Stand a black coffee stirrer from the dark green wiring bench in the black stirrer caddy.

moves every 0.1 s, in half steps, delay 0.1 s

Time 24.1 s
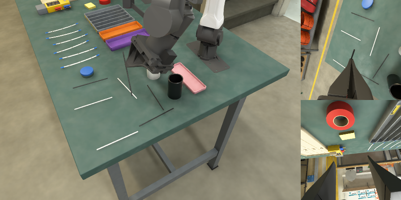C547 R430600542435562456556500417075 L486589371441580487558553561002

L548476522537454526500
L548478522537456526500
L548480520537456526500
L548484520537454526500
L548488522537454526500
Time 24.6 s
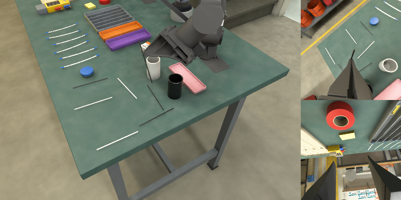C547 R430600542435562456556500417075 L497584375431571485523540589002

L544492521535460525500
L541494517530464521500
L541498515523472518500
L541502515519478515500
L533502515512486510500
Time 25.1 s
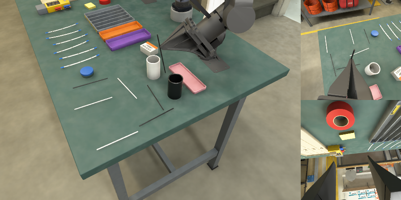C547 R430600542435562456556500417075 L508584379425563481492520598002

L525502514507492505500
L514500510503496504500
hold
hold
hold
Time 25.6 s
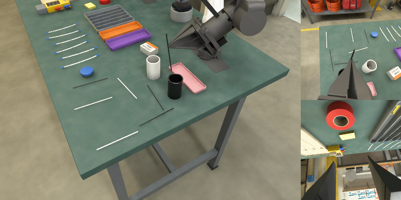C547 R430600542435562456556500417075 L512584380425563480488518598002

L502508500
L506520497
L507536495
L507546495
L508552497
L510554496
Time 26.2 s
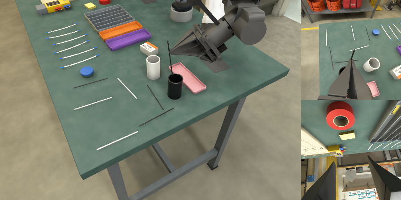C547 R430600542435562456556500417075 L513591380425563480488517598002

L508556497
L508554497
L506548499
L504538499
L502526500
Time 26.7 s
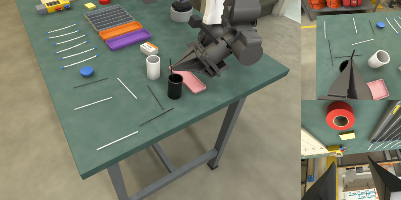C547 R430600542435562456556500417075 L515604379425563480488517598002

L502516500
hold
hold
hold
L500500502500500502522
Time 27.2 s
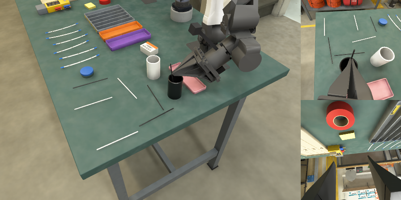C547 R430600542435562456556500417075 L516607379425563480488517598002

hold
hold
hold
L502494502501500504516
L509482503
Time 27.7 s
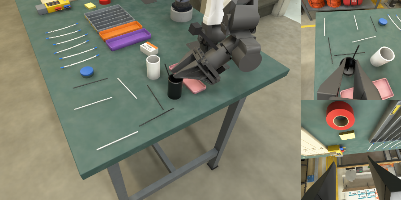C547 R430600542435562456556500417075 L516607379425563480488517598040

L513462504500500502535
L512438502
L508424501
L504424499
L500434500
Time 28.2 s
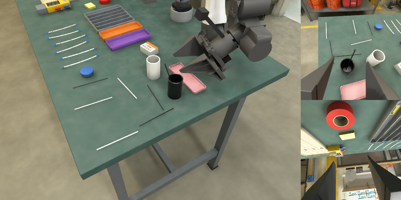C547 R430600542435562456556500417075 L518594380425563480488516598075

L500446500
L502462500
hold
L500488498
hold
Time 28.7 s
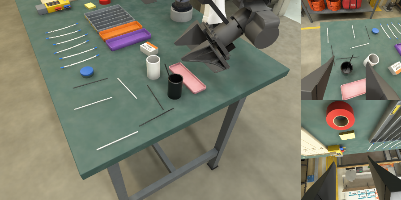C547 R430600542435562456556500417075 L518588380425563481488516598075

L500490498
hold
hold
hold
hold
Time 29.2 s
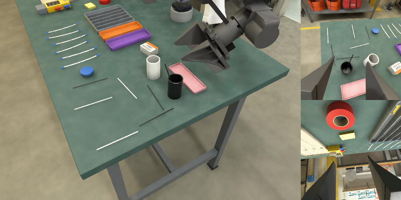C547 R430600542435562456556500417075 L518588380425563481488516598075

hold
hold
hold
hold
hold
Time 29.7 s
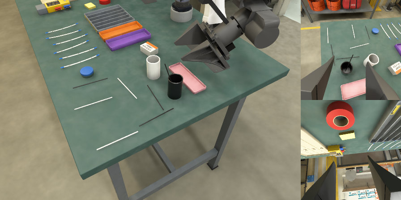C547 R430600542435562456556500417075 L518588380425563481488516598075

done
